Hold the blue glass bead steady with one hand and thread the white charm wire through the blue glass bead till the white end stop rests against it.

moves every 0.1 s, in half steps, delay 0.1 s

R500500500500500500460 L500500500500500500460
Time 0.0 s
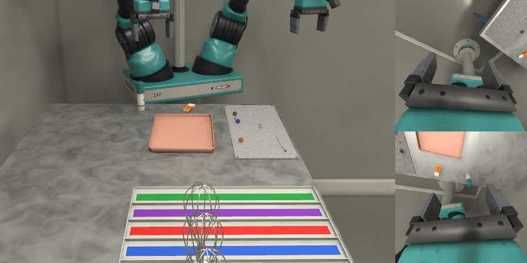C524 R466575595499600500407499463094 L592576635500600499407500463094

R514512498504504501460 L495506495500502500460
R539532495510512500460 L486516489500506500460
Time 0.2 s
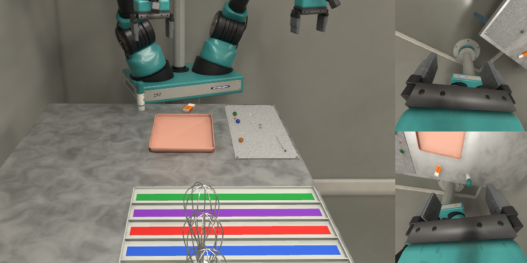C524 R466575595499600500407499463090 L592576635500600499407500463086

R563552491514518500460 L472532477500514500460
R575562489518522501460 L457546466500522500460
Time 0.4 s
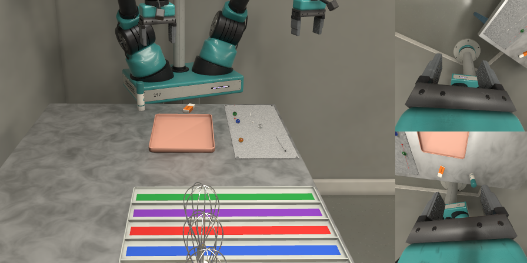C524 R472580594499600505405501468072 L590579634500600499406500466068

R581566490520522501461 L449558457500526500464
R585566490520522501500 L443562452500528500500
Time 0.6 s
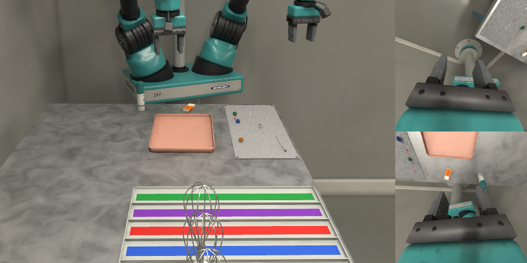C524 R480587593499599512403502477054 L584584629500600500403500475050

R585566489520524500500 L440566451500530500500
R583568488520524500500 L438566449500532500500
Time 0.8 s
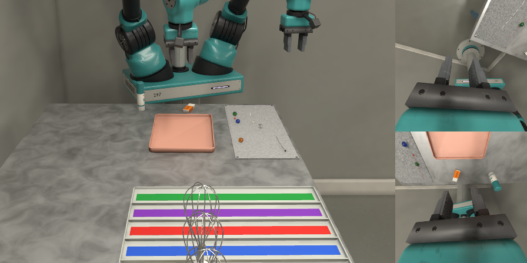C524 R490594592500598520401503485036 L578591624500600500401500485032

R583568488520524501500 L442564451500530500500
R583566488520524501500 L447558456500526500500
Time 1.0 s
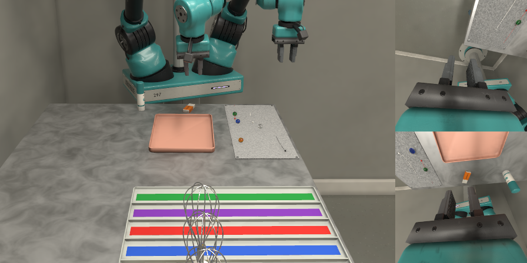C524 R499602590502596527400504495028 L571599618500600500400500497028

R585566489520524500500 L457548466500522502500
R585568489520524500500 L468534474500516502500
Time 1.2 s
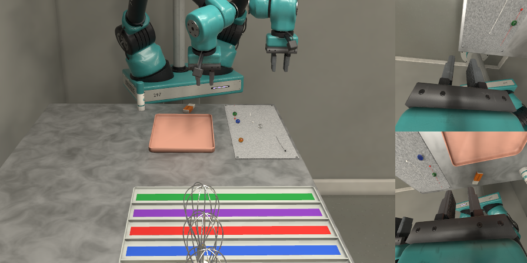C524 R508609589504594534400503504028 L566605614500600500400500507028

R585566489518524499500 L484518485500508500500
R586566487518524501500 L495506495
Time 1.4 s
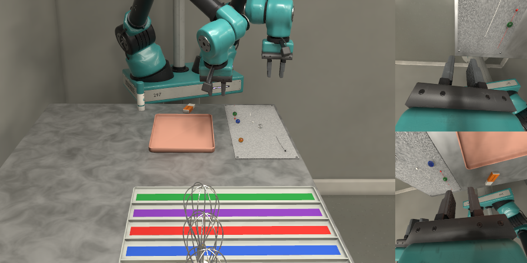C524 R517616587508591541401502514028 L563608611500600500401500512028

R573556490516518501500
R554546493510512500500 L500500500
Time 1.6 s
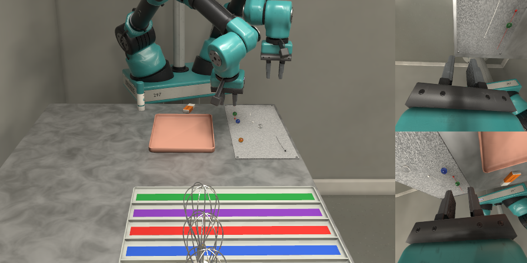C524 R526623586511588546402500522028 L563608611500600500401500512028

R529526495504506499500
R513512496
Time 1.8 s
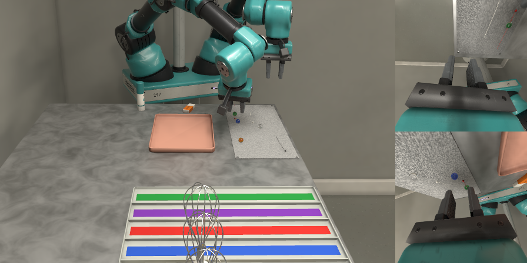C524 R531628586512587548403500526028 L563608611500600500401500512028

hold
hold
